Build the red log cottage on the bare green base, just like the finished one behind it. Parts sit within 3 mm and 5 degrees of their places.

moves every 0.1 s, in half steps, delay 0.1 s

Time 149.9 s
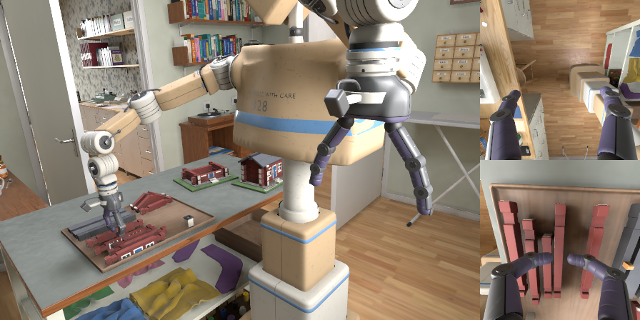C517 R395634489500600500429500571021t500481630i500518630e423537527 L544545353500600500428500570126t500575646i500426647e543472407

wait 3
Rt500502500i500498500
Rt500506498i500493497
Rt500503499i500497499
Rt500506497i500492496
Rt500499500i500499500
Rt500498502i500502503
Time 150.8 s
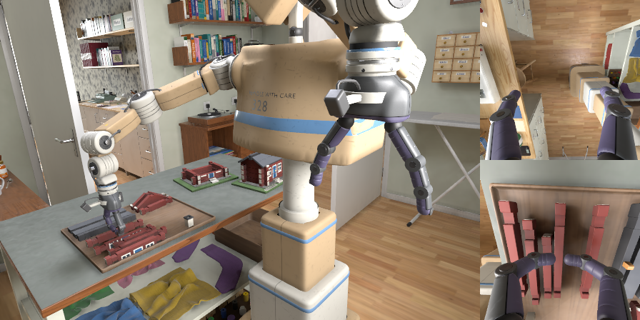C517 R395634489500600500429500571009t500487628i500512627e423537527 L544545353500600500428500570126t500575646i500426647e543472407

Ri500504503
hold
hold
R504498502
R506502500
R507508502
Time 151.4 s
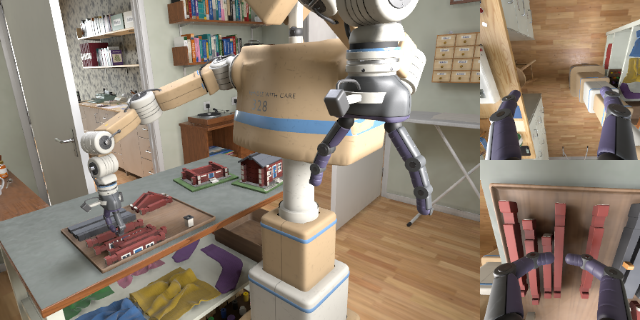C517 R395634489500600500429500571015t500484630i500515630e423537527 L544545353500600500428500570126t500575646i500426647e543472407

R507512502
R506514500500498503500
R503512500
R504508502500500500500
R504504502
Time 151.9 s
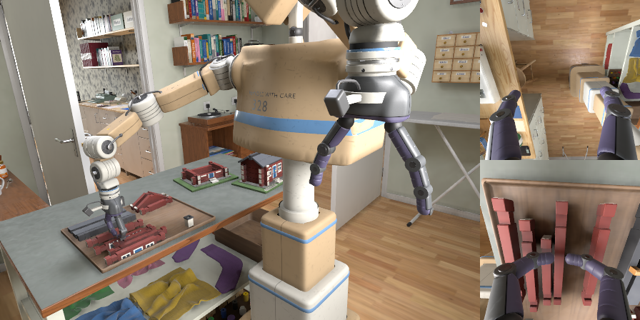C517 R396637489499600500429500570015t500484630i500515630e424539526 L544545353500600500428500570126t500575646i500426647e543472407

hold
hold
hold
Rt500506500i500495501
hold
Ri500495500
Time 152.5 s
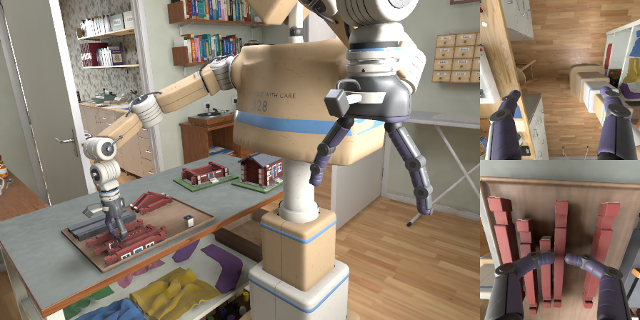C517 R396638489500600500429500570011t500486630i500514631e424540526 L544545353500600500428500570126t500575646i500426647e543472407

Rt500501498i500497498
Rt500504496i500492495
Rt500508494i500487491
Rt500509494i500486491
Rt500510494i500485491
hold
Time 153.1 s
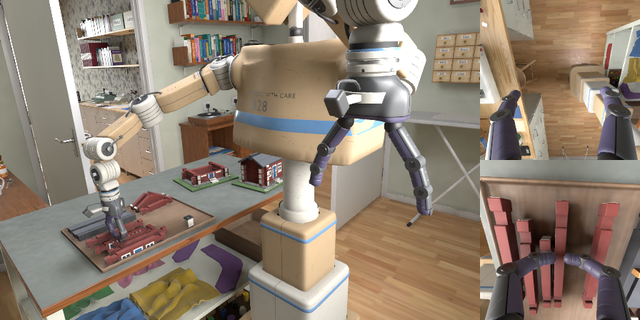C517 R396638489500600500429500570010t500486630i500513631e424540526 L543545353500600500428500570126t500575646i500426647e543472407

hold
R503498500t500507496i500489494
Rt500506497i500491496
Rt500504498i500493497
Rt500503498i500495497
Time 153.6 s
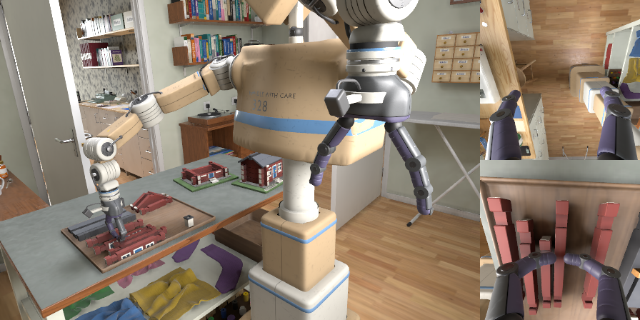C517 R396638489500600500429500570010t500486630i500513631e424540525 L544545353500600500428500570126t500575646i500426647e543472407

Ri500496498
Rt500502499
R504498502i500497499
hold
hold
Rt500505497i500492496
Rt500508495i500487493
Rt500510494i500485491
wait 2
R504490502
R504478502
R504456502
R505440503500504500500
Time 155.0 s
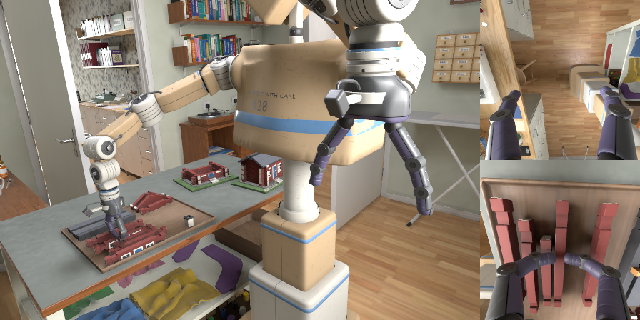C517 R396637489500600500429500570010t500487630i500513631e423539526 L543545353500600500428500570126t500575646i500426647e543472407

R510438515500518500500e483466527
R515448527500536500500e486470536
R523466543500558500500e491486552
R528482555502574499500
R529490562502584499500
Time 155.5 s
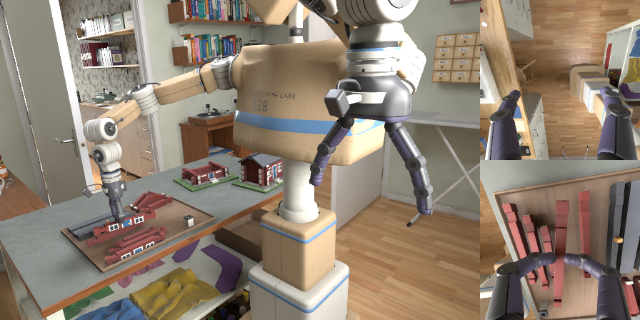C517 R398625494499600500448500586010t500487630i500513631e420532538 L544545353500600500428500570126t500575646i500426647e543472407

R530492564499588498500
R533494564499590498500
R532492562500588500500
R530492564502588499500
R530492564502588499500
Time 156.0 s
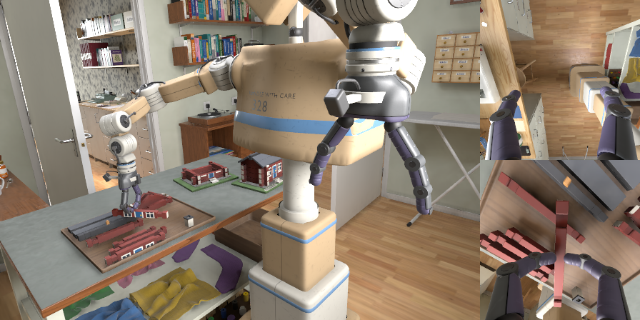C517 R405623510499600500524500597010t500487630i500513631e422532556 L543545354500600500428500570126t500575646i500426647e543472407

R530494561500590500500
R530494561500588500500
R532492562499590498500
R530492564499590498500
R532492562499588498500
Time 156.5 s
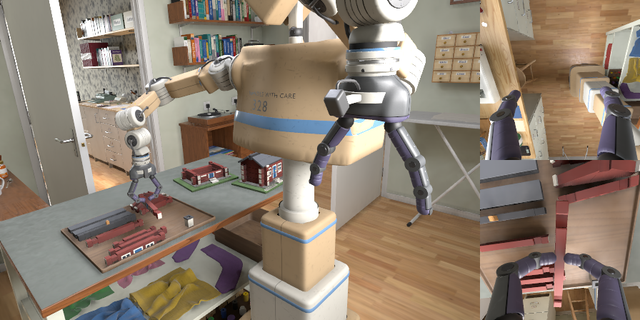C517 R413622527500600500587500550010t500487630i500513631e427528572 L543545353500600500428500570126t500575646i500426647e543472407

R532492562502588499500
R531492565502590499500
R530494564500588500500
R532494562499586498500
R530492561499588498500
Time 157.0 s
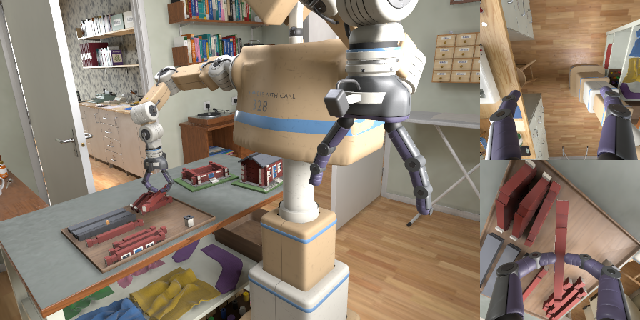C517 R420621543500600500596500472010t500487630i500513631e433519585 L543545353500600500428500570126t500575646i500426647e543472407

R529492562500588500500
R530492564500588500500
R532492562500588500500
R532492562500588500500
R530494564500588500500e531470521
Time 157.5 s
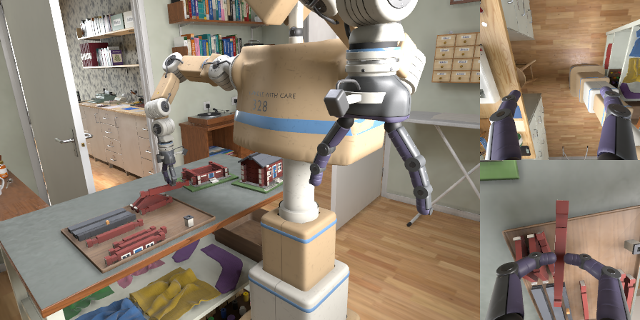C517 R427620560500600500547500412010t500487630i500513631e441508593 L544545353500600500428500570126t500575646i500426647e543472407

R530494564499588498500
R530494561499586498500
R531492565500588500500
R530494564500590500500
R530494564500590500500
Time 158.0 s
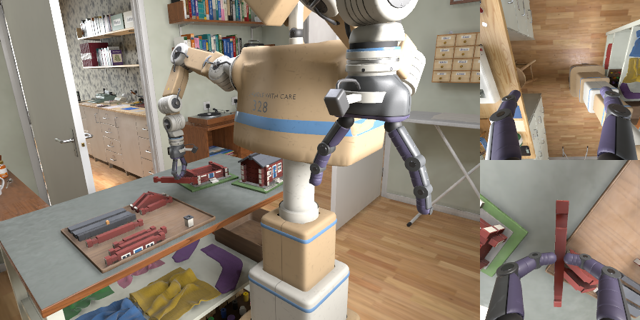C517 R435619576500600500470500405010t500487630i500513631e449499598 L544545353500600500428500570126t500575646i500426647e543472407

R530494561500588500500
R532494562500588500500
R532494562500586500500e534490519
R529494562500586500500
R530496564503590500500
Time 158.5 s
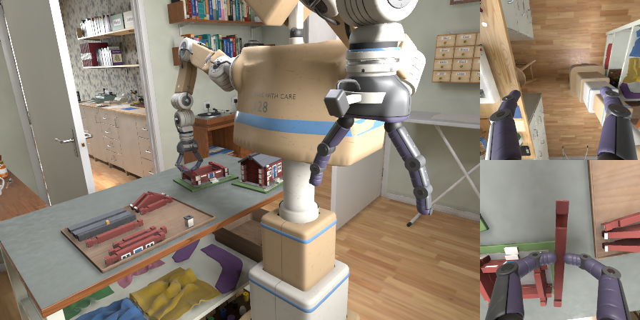C517 R442618592500600499411500455010t500487630i500513631e456494601 L544545353500600500428500570126t500575646i500426647e543472406

R532496562502588499500
R530494564500590500500
R529494562500586500500e541504518
R532496562501588502500e549508521
R532498560501586502500e548512520
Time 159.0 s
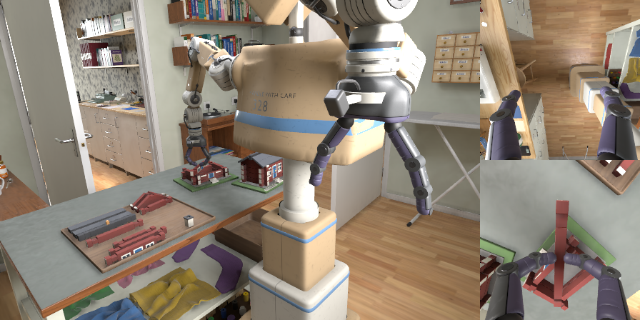C517 R449618609500600500406500533010t500487630i500513631e465493605 L544545353500600500428500570126t500575646i500426647e543472406

R527506551500570500500e534520516
R519514539500554500500
R511514522502530499500
R505510509502512499500e508518506
Re505510503
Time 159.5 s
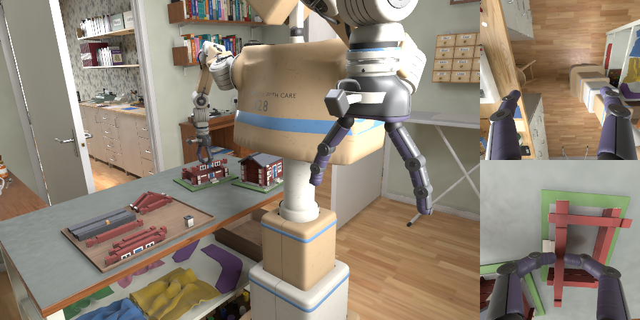C517 R454620621500600500438500579010t500487630i500513631e474498609 L544545354500600500428500570126t500575646i500426647e543472406

R503500500
R503498500500500500500
hold
hold
hold
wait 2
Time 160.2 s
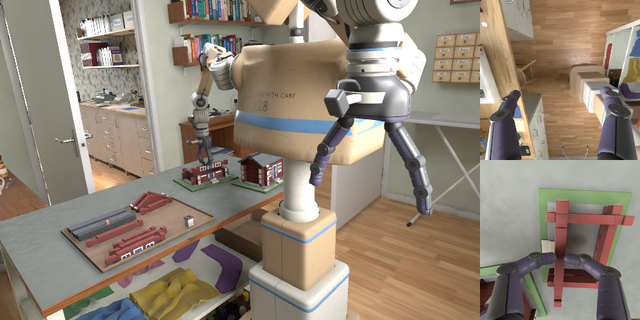C517 R454622621500600500439500580010t500487630i500513631e475500610 L544545353500600500428500570126t500575646i500426647e543472406

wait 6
R503498497
hold
R502496499
hold
hold
R503498500
hold
hold
hold
R503500500
R503504500e508510504
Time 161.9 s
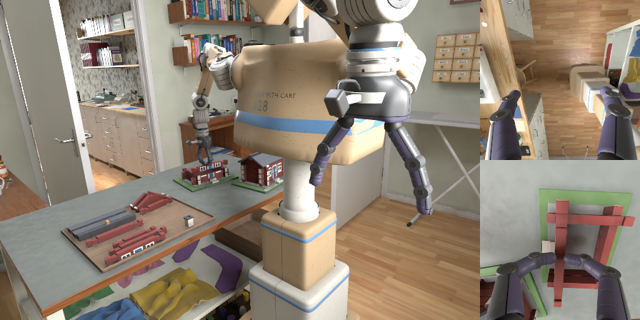C517 R454622621500600500439500580010t500487630i500513631e474500610 L544545353500600500428500570126t500575646i500426647e543472406

R503512500e514520507
R503516500501502502500e511524507
R501512502e509520505
R503508500e508514504
hold
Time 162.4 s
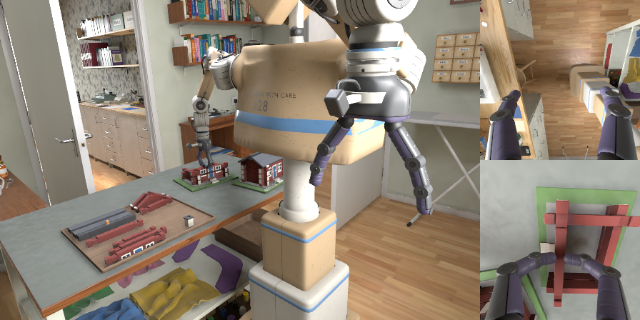C517 R454625621500600500440500580010t500487630i500513631e477504611 L544545354500600500428500570126t500575646i500426647e543472406

hold
Ri500486493
hold
Rt500508495i500489495
R503500500t500503498i500496498
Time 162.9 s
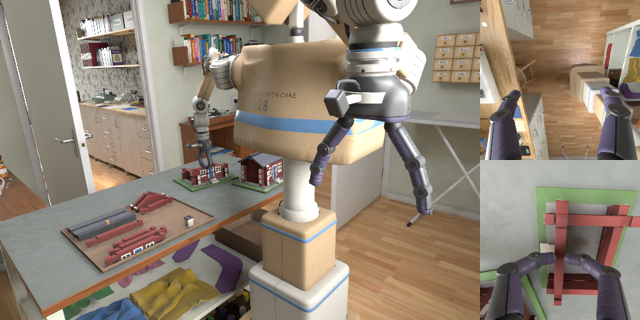C517 R454626621500600500440500580010t500487631i500513631e478505611 L544545354500600500428500570126t500575646i500426647e543472406

R503502500t500499500i500501499e507508502
Rt500496500i500503499e507508502
hold
R503498500
hold
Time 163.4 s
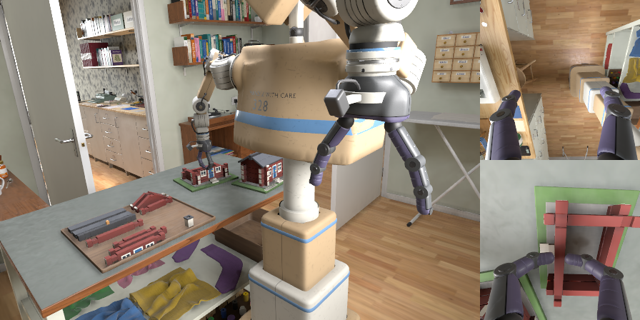C517 R454626621500600500440500580016t500483631i500515630e478506612 L544545354500600500428500570126t500575646i500426647e543472406

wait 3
R502490499498498501500t500502499i500499500
R500482494498496501500
R498476479500484500500t500502500
R492474457500468500500
R482484429500448500500
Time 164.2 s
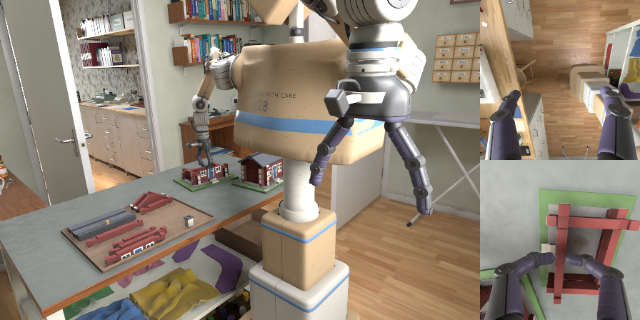C517 R454624619500600500436500577014t500485630i500515630e478503611 L544545354500600500428500570126t500575646i500426647e543472406

R475496406500432500500
R472504395500424500500
R471506391500420500500
R473506390500418500500
R473506390500420500500
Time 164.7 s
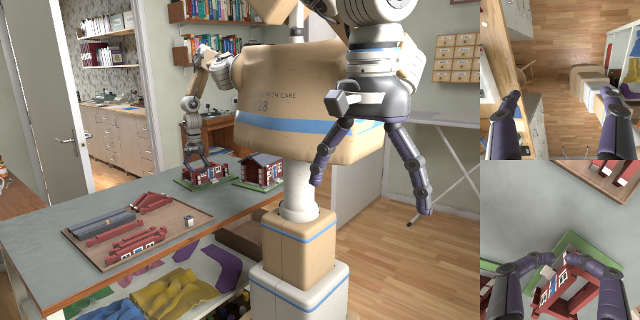C517 R447623596500600500404500528014t500485630i500515630e466502608 L543545353500600500428500570126t500575646i500426647e543472406

R471506391497420500500e434536472
R471506394498420501500
R471506391500420500500
R472506393500422500500
R472508393500420500500
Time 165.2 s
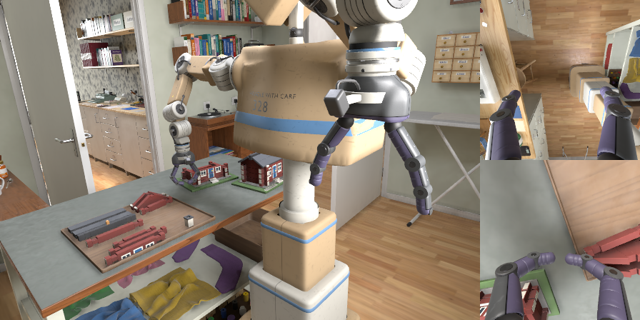C517 R439625567500600500410500456014t500485630i500515630e448510599 L544545353500600500428500570126t500575646i500426647e543472407

R472506393500420500500
R471506391500420500500
R471506391500420500500
R471506391500420500500e442534403
R472506393500422500500e449526399
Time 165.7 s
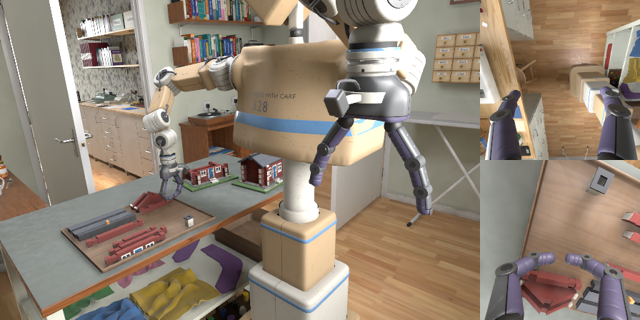C517 R431628539500600500462500407014t500485630i500515630e430523581 L543545353500600500428500570126t500575646i500426647e543472407

R471504394500422503500e459524396
R472506393500420503500e467520392
R474506394498422501500
R474506394500422500500
R477508404500428500500
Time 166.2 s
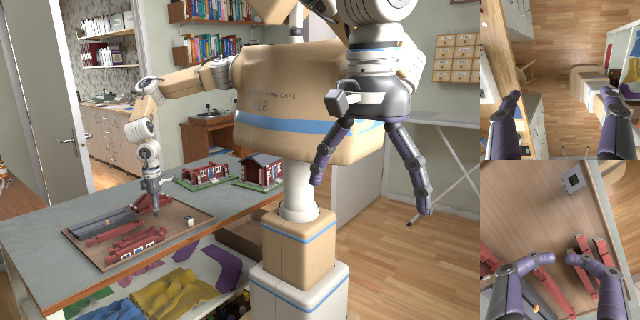C517 R423630510500600500532500405014t500485630i500515630e420528554 L543545353500600500428500570126t500575646i500426647e543472407

R480510420498440501500
R489510452498462501500
R495506475500482503500
R499502493500494503500
hold
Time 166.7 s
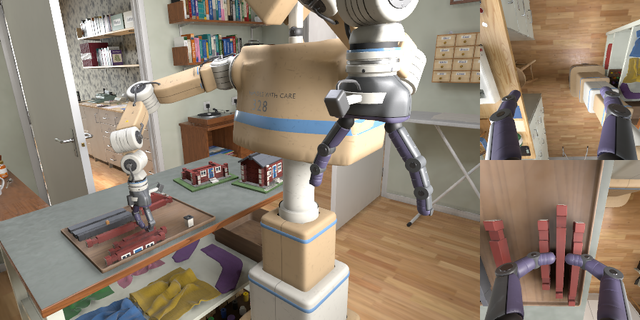C517 R418633493500600500570500429014t500485630i500515630e420531536 L544545353500600500428500570126t500575646i500426647e543472407

R503498503500500500500
hold
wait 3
R503500500
R503502500
R503508500
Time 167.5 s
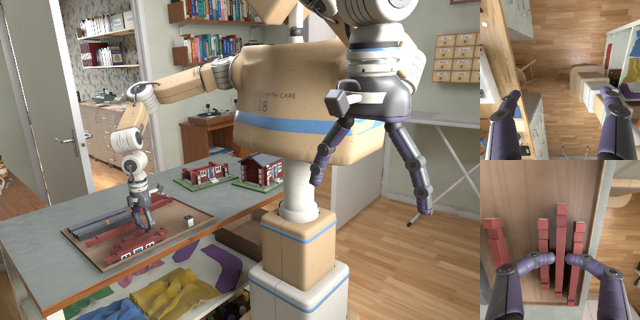C517 R418634493500600500571500429014t500485630i500515630e420531536 L544545353500600500428500570126t500575646i500426647e543472407

R503512500
R504514502
R501512502
R501508502
R503504500
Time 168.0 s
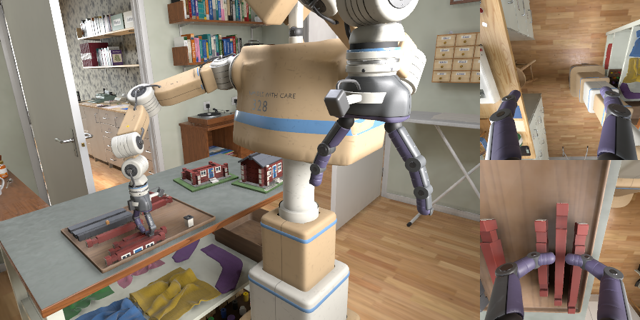C517 R418638493500600500571500429014t500485630i500515630e420533535 L544545353500600500428500570126t500575646i500426647e543472407

hold
R503498500
hold
Rt500499500
Rt500504500i500496500
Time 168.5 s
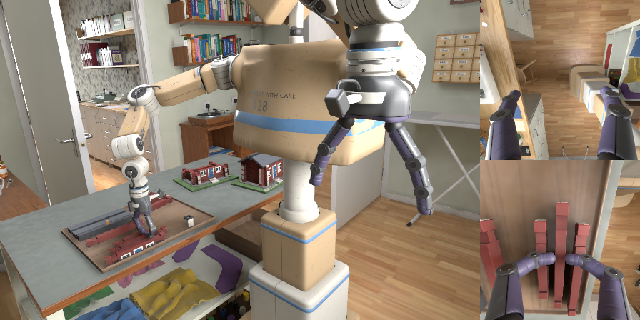C517 R418638493500600500571500429013t500485630i500515630e420534535 L544545353500600500428500570126t500575646i500426647e543472407

hold
Rt500504500i500496500
Rt500500499i500497498
Rt500503497i500492495
Rt500507495i500487492
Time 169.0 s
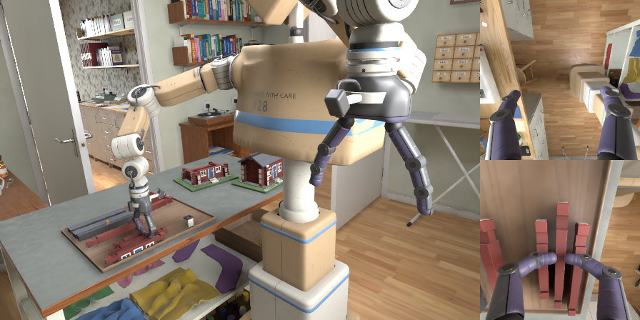C517 R418638493500600500571500429010t500487630i500514631e420534535 L544545353500600500428500570126t500575646i500426647e543472407

Rt500508495i500486492
Rt500509495
hold
hold
R501490502
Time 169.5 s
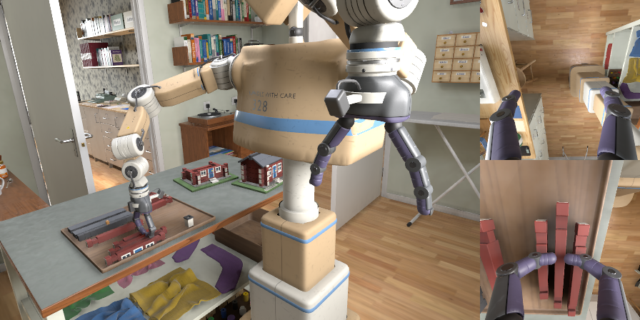C517 R418638493500600500571500429010t500487630i500513630e420534535 L544545353500600500428500570126t500575646i500426647e543472407

R503480503
R504460502
R504444505
R505442522
R512452545499502498500
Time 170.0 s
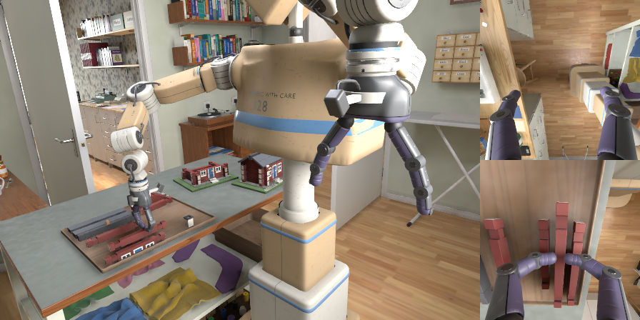C517 R418632493500600500571500429010t500487630i500513630e419530537 L543545353500600500428500570126t500575646i500426647e543472407

R516468572
R520482593500502500500e506480579
R522488604
R524490603500504500500
R524490606
